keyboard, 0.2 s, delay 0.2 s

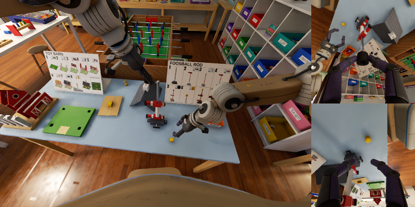R 110 543 253, -35 92 17, -46 -1 -89, 37, tips 0 -27 146, 0 27 147. L -34 284 342, 35 91 24, -57 1 82, 22, tips 0 19 145, 0 -20 146. Base. Head -3 52. Camera 680, 0 79 61, 100 0 0

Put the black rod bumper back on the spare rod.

R> d3 f13 s7 e1 L> d7 f9 w4 x15
